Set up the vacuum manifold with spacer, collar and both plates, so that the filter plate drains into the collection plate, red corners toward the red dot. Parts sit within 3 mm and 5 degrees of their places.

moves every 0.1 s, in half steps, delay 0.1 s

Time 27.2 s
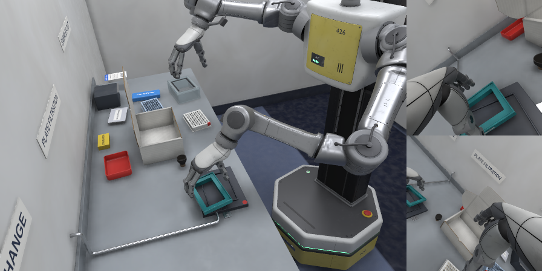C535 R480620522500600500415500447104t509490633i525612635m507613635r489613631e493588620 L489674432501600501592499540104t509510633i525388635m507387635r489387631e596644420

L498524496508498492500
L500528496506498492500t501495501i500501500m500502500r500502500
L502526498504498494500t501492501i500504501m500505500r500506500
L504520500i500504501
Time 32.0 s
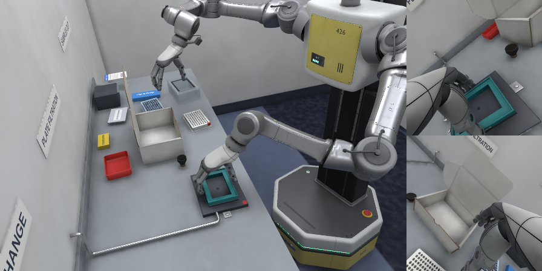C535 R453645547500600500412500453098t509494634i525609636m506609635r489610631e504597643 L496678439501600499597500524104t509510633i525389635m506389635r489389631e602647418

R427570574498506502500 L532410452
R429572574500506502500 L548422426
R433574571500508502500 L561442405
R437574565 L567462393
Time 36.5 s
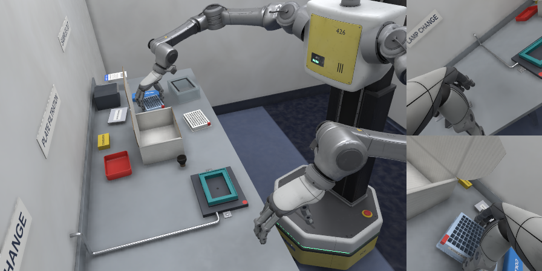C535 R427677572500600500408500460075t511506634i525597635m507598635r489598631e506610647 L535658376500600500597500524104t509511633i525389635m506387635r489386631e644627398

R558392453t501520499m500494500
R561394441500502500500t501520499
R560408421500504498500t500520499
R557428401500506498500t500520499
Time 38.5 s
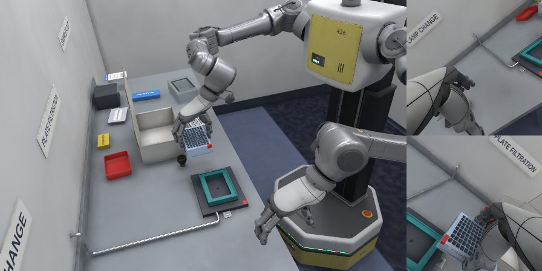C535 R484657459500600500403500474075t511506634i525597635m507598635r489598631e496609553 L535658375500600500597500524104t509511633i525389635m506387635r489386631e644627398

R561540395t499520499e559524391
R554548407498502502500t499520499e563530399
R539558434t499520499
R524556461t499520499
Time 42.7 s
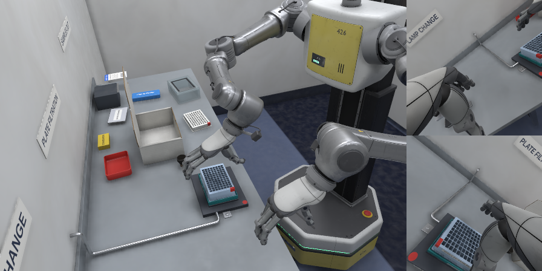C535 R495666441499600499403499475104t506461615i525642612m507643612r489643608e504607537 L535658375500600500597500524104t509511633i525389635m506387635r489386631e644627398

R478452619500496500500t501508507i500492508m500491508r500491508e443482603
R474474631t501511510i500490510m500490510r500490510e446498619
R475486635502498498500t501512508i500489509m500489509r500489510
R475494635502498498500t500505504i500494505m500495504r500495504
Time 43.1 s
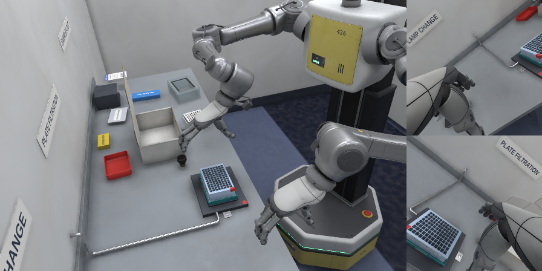C535 R491657461499600498404498473104t506469622i525635620m507635620r489635616e495605554 L535658375500600500597500524104t509511633i525389635m506387635r489386631e644627398

R477500637502496498500i500494504m500495504r499495504
R475500635m500497503r499496502
R475500637504496498500t500500499
R475500637t500501500r500498501e499496638
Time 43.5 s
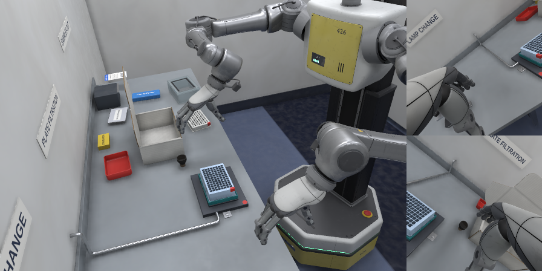C535 R485657491499600499404499471104t507474626i525626627m507627627r488627623e488602588 L535658375500600500597500524104t509511633i525389635m506387635r489386631e645627398

R475500637502498498500
R475502637502498498500
R475500635t500501500
R476500633500496500500t499502501i500497501m500498500
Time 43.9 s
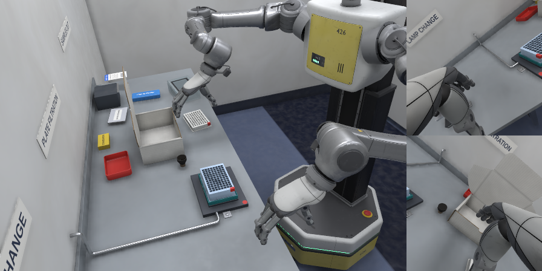C535 R480657515500600499405500469104t507476626i525625627m507626628r488626623e490600610 L535658375500600500597500524104t509511633i525389635m506387635r489386631e644627398

R476498633500496500500t500501500i500499500m500499500
R476498633t500502500i500499500
R476500633502498498500t499506502i500498501m500498501
R474500631t499511504i500495503m500497501
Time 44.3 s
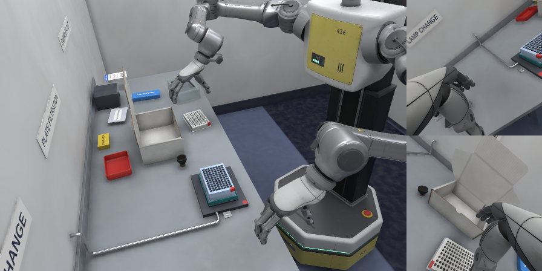C535 R475657542500600499406499467104t507477627i525624627m507625628r488626623e501594638 L535658375500600500597500524104t509511633i525389635m506387635r489386631e644627398

R474498633500496500500t500499499i500502500m500501500
R476498633
R476500631500498500500i500504498
R476504631500498498500
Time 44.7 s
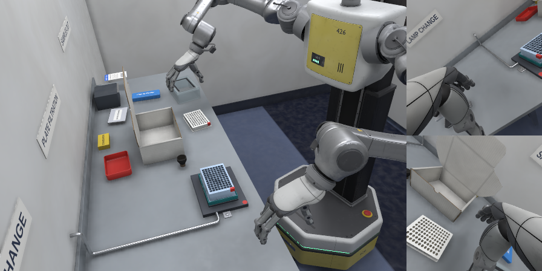C535 R468657572500600500407500464104t508479627i525625628m507625628r488626623e523580662 L535658376500600500597500524104t509511633i525389635m506387635r489386631e644627398

R476510629
R476520625500498500500
R479532611500496500500
R486546583
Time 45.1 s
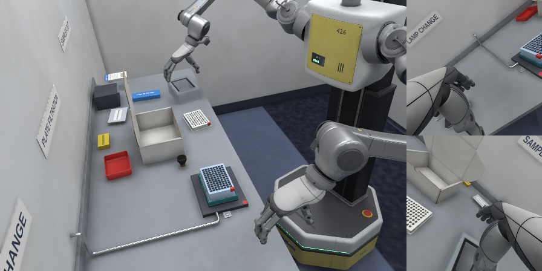C535 R464659595501600500407500463104t508479627i525625627m507625628r488626623e534572667 L535658376500600500597500524104t509511633i525389635m506387635r489386631e644627398

R492550550
R497534522
R502512506
hold
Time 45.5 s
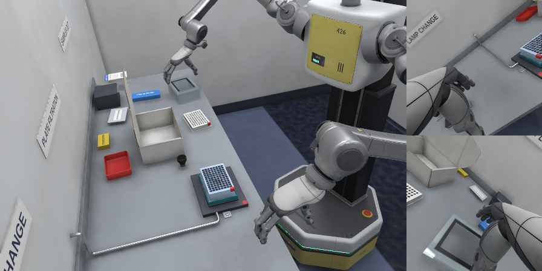C535 R461668607501600499408501461104t508479627i525625627m507625628r488626623e536571668 L535658376500600500597500524104t509511633i525389635m506387635r489386631e644627398

hold
hold
hold
R500498498
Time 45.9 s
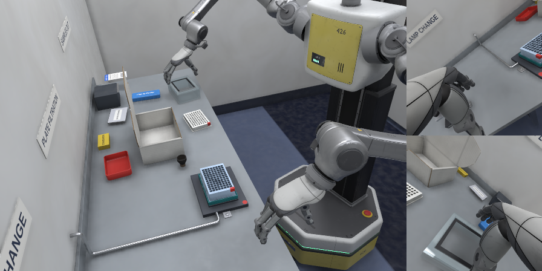C535 R461668607501600500408501462104t508479627i525625627m507625628r488626623e536571668 L535658376500600500597500524104t509511633i525389635m506387635r489386631e644627398

R502498496
hold
hold
hold
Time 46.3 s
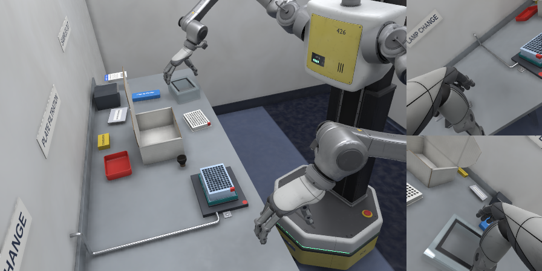C535 R461668607501600500408501462104t508479627i525625627m507625628r488626623e536571668 L535658376500600500597500524104t509511633i525389635m506387635r489386631e644627398

R502510502500498502500
R500522502t500502501i500498501m500498501r500499501
R500530502t501505503i500495503m500495503r500496503
R500530502
R502526500i500496503m500495503r500495503
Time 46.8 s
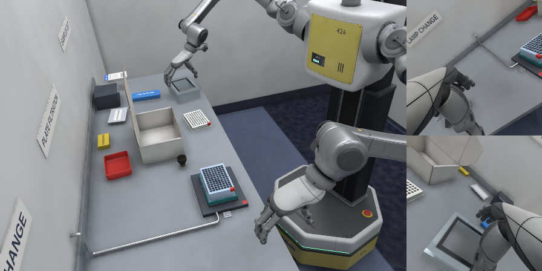C535 R461672607500600500408500461104t508480628i525623628m507623629r488624625e535573668 L535658376500600500597500524104t509511633i525389635m506387635r489386631e644627398

R502520500t500500499i500496503m500495503r500495503
Rt500498499i500496503m500495503r500495503
Rt500499499i500494503m500495502r500496503
Rt500503502i500493503m500495502r500495503
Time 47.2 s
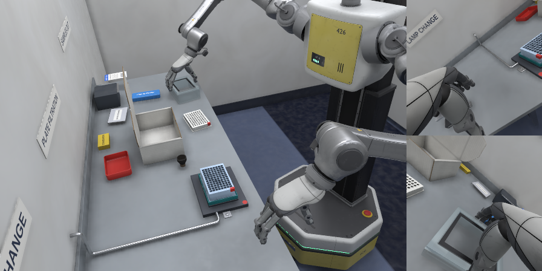C535 R461677607500600500408500461104t508482628i525617633m507616633r489618629e533576668 L535658376500600500597500524104t509511633i525389635m506387635r489386631e644627398

Rt500505503i500494503m500496502r500495502
Ri499500500m500496501r500494501
Rt500502501i500501499m500496500r500495500
Rt500500499m500495500r500495500
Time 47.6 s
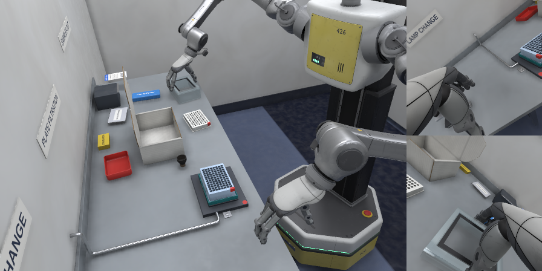C535 R461676607500600500408500461104t508484630i525614634m507611635r489611631e533575668 L535658376500600500597500524104t509511633i525389635m506387635r489386631e644627398

Rt500504501i500498501m500499500r500496500
Rt500516504i500492502m500497501r500498500
Rt501530506i499487504m500494501r500497501
R502500500t501538505i499482504m500490501r500495501
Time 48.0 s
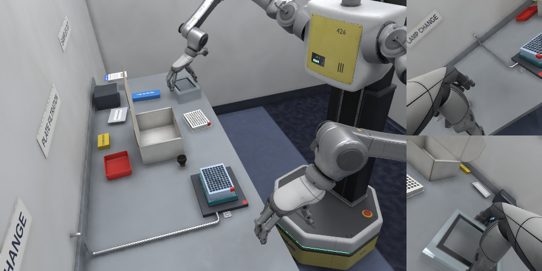C535 R461676607500600499408500461104t508483630i525612635m507610635r489609631e533575668 L535658376500600500597500524104t509511633i525389635m506387635r489386631e644627398

Rt501536504r500493501
R502496500t500535504i499481504m500488500
R502474500500500502500t500535503i499480504
R502444498t500534503
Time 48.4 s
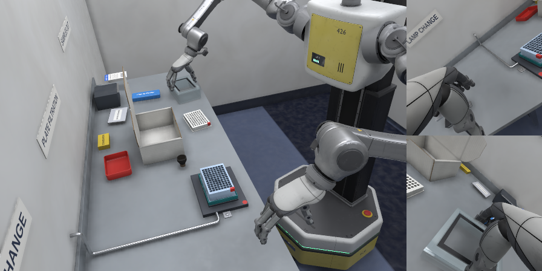C535 R461676607500600500408500461104t508487632i525612635m507610635r489610631e533575668 L535658376500600500597500524104t509511633i525389635m506387635r489386631e644627398

R505406486500502502500t500534504
R510384467t500533503m500486501r500491502
R515384437500502500500t500533503
R520400409500504500500t500534503
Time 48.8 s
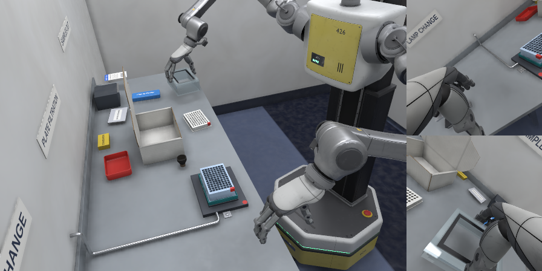C535 R461661604500600500408500462104t508487632i525612635m507611635r489611631e538569669 L535658376500600499597500524104t509511633i525389635m506387635r489386631e644627398

R522430385t500533503r500492502
R524454373500504500500t499533503
R527476365t499533503e404560453
R529488362500502500500t499533503r500492502
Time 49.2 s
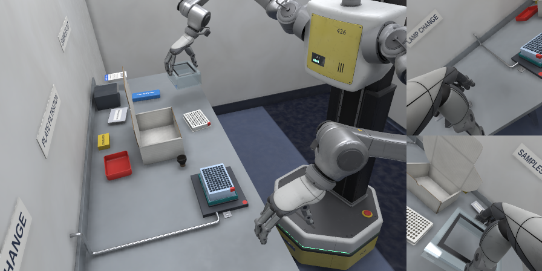C535 R466646583500600500407500464104t508488632i525612635m507611635r489611631e531573666 L535658375500600500597500524104t509511633i525389635m506387635r489386631e644627398

R529494360500502502500t499533503
R529498362500504500500t499533503r500493501
R529498360t499532503
R529496362500502500500t499532503
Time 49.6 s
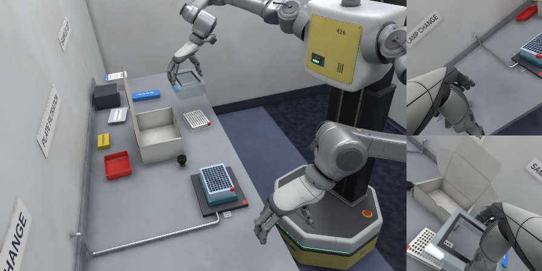C535 R472645551500600500406500467104t508487632i525612635m507611635r489611631e504588643 L535658376500600499597500524104t509511633i525389635m506387635r489386631e644627398

R529496362500502502500t499532503e419538360
R529496364500504502500t499532503r500492502e433530353
R529498364t499532503e447524348
R529498364500502500500t499532503e463520348
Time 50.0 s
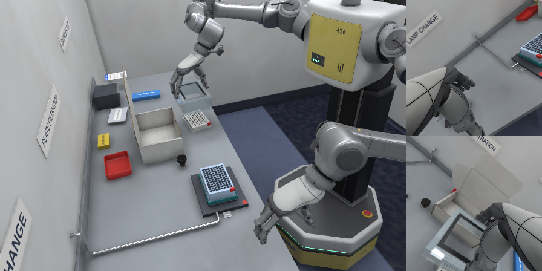C535 R478645523500600501405500469104t508487632i525612635m507611635r489611631e491595614 L535658375500600499597500524104t509511633i525389635m506387635r489386631e644627398

R529496364498502500500t499532503r500493501e475514347
R529498364498504500500t498532503
R527494365t498532503
R528500369500502502500t498532503
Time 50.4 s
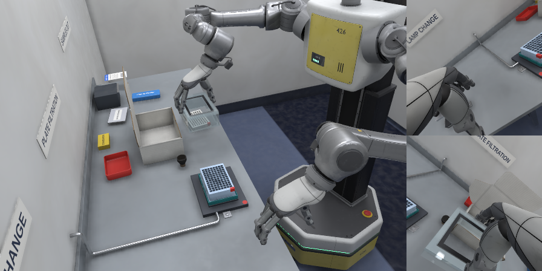C535 R483645498500600500404500471104t508487632i525612635m507611635r489611631e488597590 L535658375500600499597500524104t509511633i525389635m506387635r489386631e645626398

R528498367498502502500t498532503r500492502
R527498365498504502500t498532503
R528500367t498531503
R526504367498502502500t498531503r500493501e554510367
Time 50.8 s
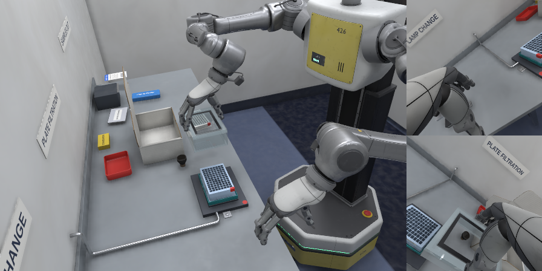C535 R489645470500600501404500473104t508487632i525612635m507611635r489611632e492597561 L535658375500600500597500524104t509511633i525389635m506387635r489386631e645627398

R524518375498502500500t498531503
R523532387498504500500t498531503
R514542417t498531503
R508548452496502502500t498531503m499486501
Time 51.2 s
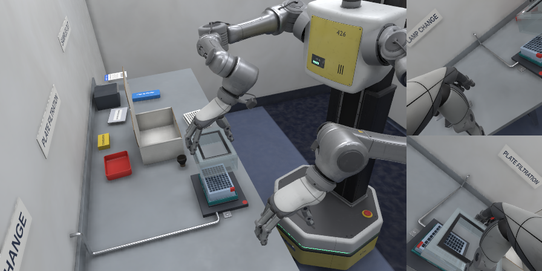C535 R495650441500600502403501476104t508487632i525612635m507611635r489611631e507600532 L535658375500600500597500524104t509511633i525389635m506387635r489386631e644628398

R499534484t498531503
R498512500t498531503
Rt498531503
Rt497531503r501492502
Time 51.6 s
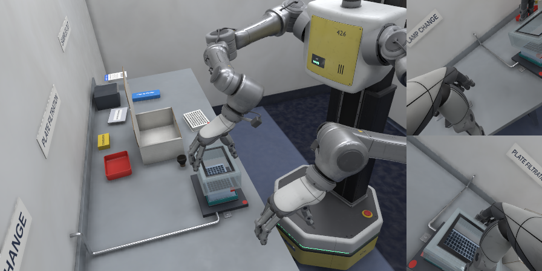C535 R496657436500600501403500477104t508487632i525612635m507611635r489611631e509602530 L535658375500600500597500524104t509511633i525389635m506387635r489386631e644628398

Rt497531503
Rt497531503
Rt497531503r500493501
R498496506t497531503
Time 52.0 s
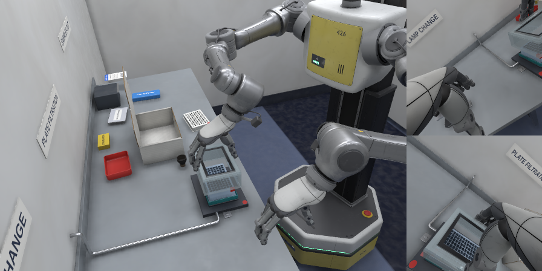C535 R496657436500600500403500477104t508487632i525612635m507611635r489611632e509602530 L535658375500600500597500524104t509511633i525389635m506387635r489386631e644628398

Rt497531503
R500496506t497530503
Rt497530503
Rt497530503
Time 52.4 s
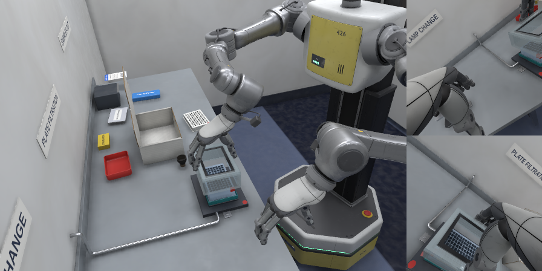C535 R495657437500600500403500477104t508487632i525612635m507611635r489611631e508602530 L535658375500600500597500524104t509511633i525389635m506387635r489386631e644628398

R502502504500500498500t497530503
R502512504502500496500t497530503
R502530504502500496500t497530503
R500546504t497530503
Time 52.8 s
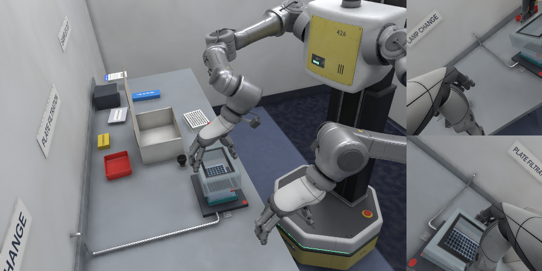C535 R496659437501600501403502477104t508487632i525612635m507611635r489611631e508603530 L535658375500600500597500524104t509511633i525389635m506387635r489386631e644628398

R502550502t497530503r500492502
R502542502t496530503
R502532504t496530503
R500522504t496530503r500493501
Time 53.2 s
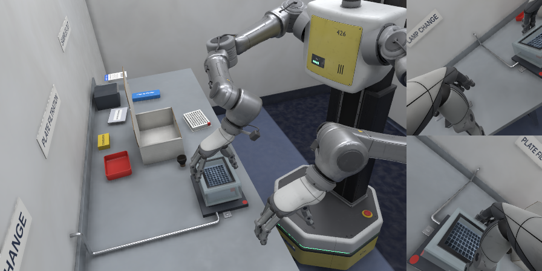C535 R496669437502600501403502477104t508487632i525612635m507611635r489611632e509608530 L535658375500600500597500524104t509511633i525389635m506387635r489386631e644628398

R500514504t496530503
R500508504t496530503
R502504504t496530503m500485501
Rt496530503
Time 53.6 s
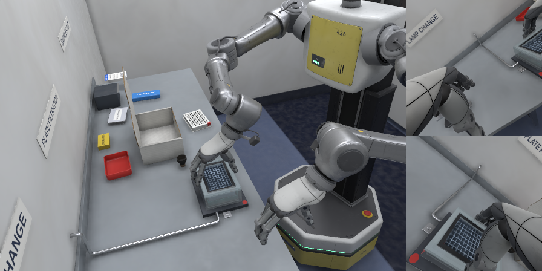C535 R496672437502600501403502477104t508487632i525612635m507611635r489611632e509610530 L535658375500600500597500524104t509511633i525389635m506387635r489386631e644628398

Rt496529503
Rt496529503
Rt496529503r500492502
R500496504t496529503
Rt496529503
Rt496529503r500493501
Rt496529503
Rt495529503
Rt495529503
Rt495529503
Rt495529503
Rt496520503i500486504m500490501r500495501
Rt499506501i500496501m500497500r500498500
Rt500499500i500501500m500501500r500501500
hold
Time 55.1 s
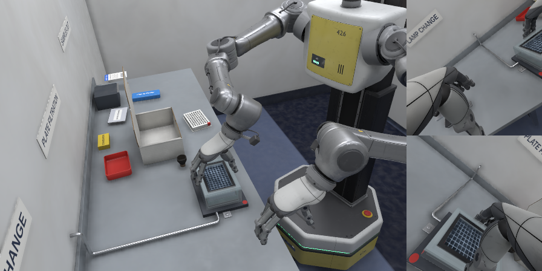C535 R496672437502600501403502477104t508487632i525613635m507611636r489611631e509610530 L535658375500600500597500524104t509511633i525389635m506387635r489386631e644628398

Rm500501500r500501500
R502498504t500501500i500501499r500501500
Rt500498499i500506497m500504498r500504498
Rt500497498i500506496m500505497r500505497
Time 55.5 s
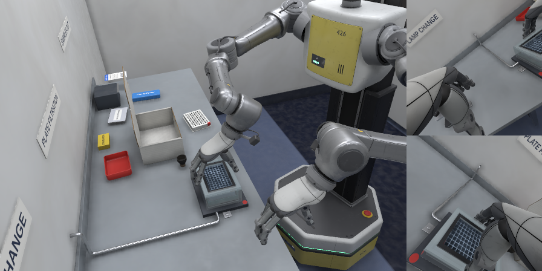C535 R496672437502600501403502477104t508484631i525614634m507613635r489613631e509610530 L535658375500600500597500524104t509511633i525389635m506387635r489386631e644628398

Rt500498499i500504498r500504498
Rt500501500i499500500m499501499
R500492504t500500499i500501500m499502499r500503499
R500474510t500497497i500504497m500505497r500506496
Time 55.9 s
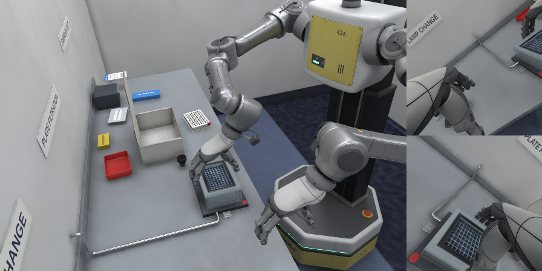C535 R496672437502600501403502477104t508483630i525619631m507618633r489618629e509610530 L535658375500600500597500524104t509511633i525389635m506387635r489386631e644628398

R497456524i500504497
R493454562500498500500m500504497
R487462599500496500500t500503502i500496502m500497502r500497502
R484476625500496500500t501507505i500492505m500493505r500492505
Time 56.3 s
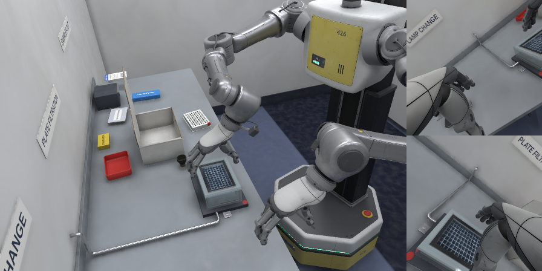C535 R495666442501600501403502476104t508480627i525623629m507622630r489623625e505607535 L535658375500600500597500524104t509511633i525389635m506387635r489386631e644628398

R482486633500496500500t501510506i500489506m500489506r500489506e444502619
R485494637502496498500t501507503i500489504m500494503r500489504
R485496637502496498500t500501500i500495502m500494501r500495502
R485498637502494498500t500501500i500498501m500496500r500497500
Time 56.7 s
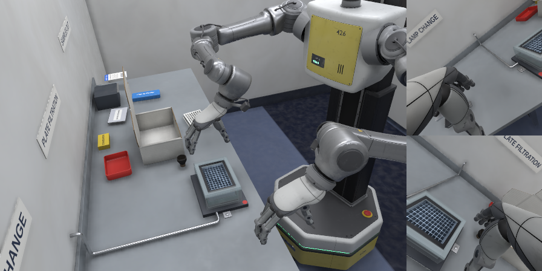C535 R491663468501600500404501473104t509489633i525612635m507613635r489613631e493605559 L535658375500600500597500524104t509511633i525389635m506387635r489386631e644628398

R483498637502494500500t500503501i500499500
R483498637502496500500
R483498637502496500500i500499500
R483500637502496498500t500503501
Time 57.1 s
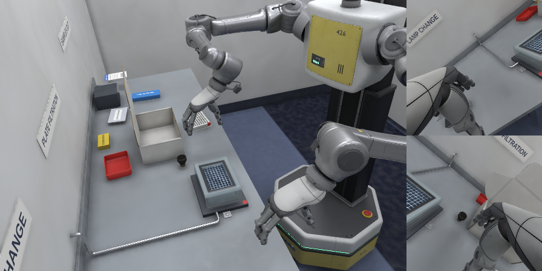C535 R487662495500600500405500470102t509491633i525609635m507609635r489610631e488603587 L535658375500600500597500524104t509511633i525389635m506387635r489386631e644628398

R483502635500496498500t500502500
R483510637500496500500t500501500
R484522633500496500500
R486540621502496500500
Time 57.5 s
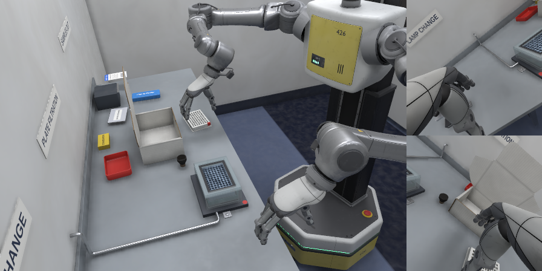C535 R483663522500600500406500467099t509494634i525609635m507609635r489610631e491599616 L535658375500600500597500524104t509511633i525389635m506387635r489386631e644628398

R489556601502496498500
R493564566500496500500
R498560534500496500500
R501536512
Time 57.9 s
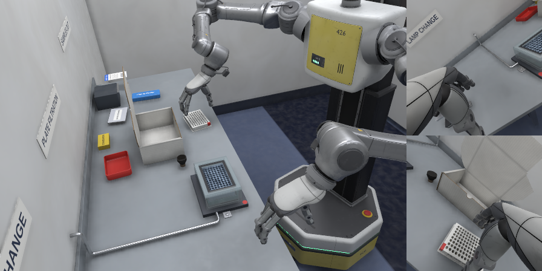C535 R480675543500600500407500463100t509493634i525609635m507609635r489610631e500600637 L535658376500600500597500524104t509511633i525389635m506387635r489386631e644628398

hold
hold
R502498502
hold
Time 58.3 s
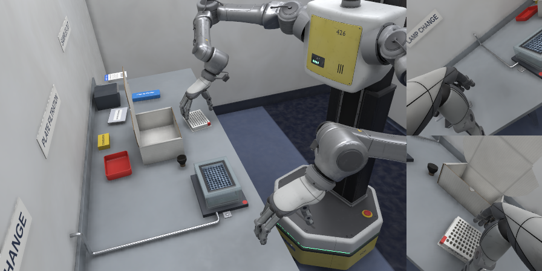C535 R480678544500600500407500463100t509493634i525609635m507609635r489610631e500600637 L535658375500600500597500524104t509511633i525389635m506387635r489386631e644628398

hold
R502500500
hold
hold
R500500500
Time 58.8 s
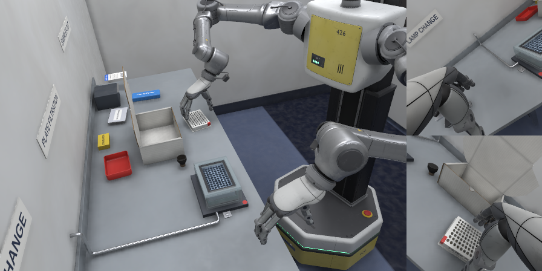C535 R480679544500600500407500463100t509493634i525609635m507609635r489610631e500601637 L535658375500600500597500524104t509511633i525389635m506387635r489386631e644628398

R492512496
R484526495t500502500i500498500m500498500r500498500
R486532495t501505500i500495500m500495500r500494500
R492530498498502502500t501505500i500495500m500495500
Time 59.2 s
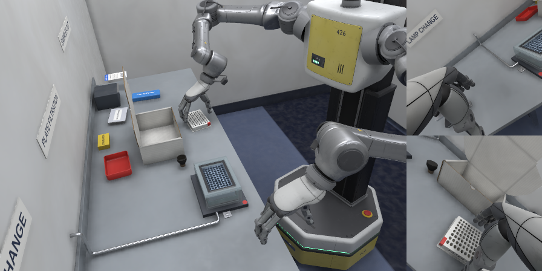C535 R478682543500600501407501463097t509495634i525608635m507608635r489609631e499602636 L535658375500600500597500524104t509511633i525389635m506387635r489386631e644628398

R498518500t501505500i500495500m500494500r500494500
Rt501505500i500495500m500495500r500494500
R502498500500500500500t501505500i500495500m500495500r500494500
Rt501505500i500495500m500495500r500494500
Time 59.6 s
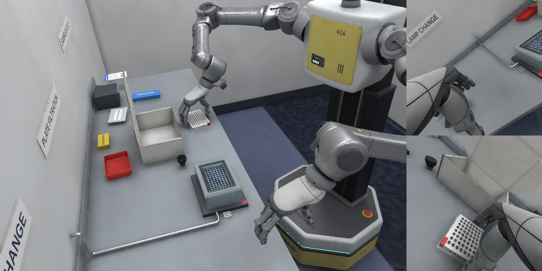C535 R477686542500600500407500464083t511501634i525601635m506601635r489600631e499605635 L535658375500600500597500524104t509511633i525389635m506387635r489386631e644628398

Rt501505500i500495500m500495500r500494500
Rt500501500i500495500m500495500r500499500
Ri501500500m500499500
Rt501509500i500497500m500499500r500499500
Rt501518500i500494500m500498500r500498500
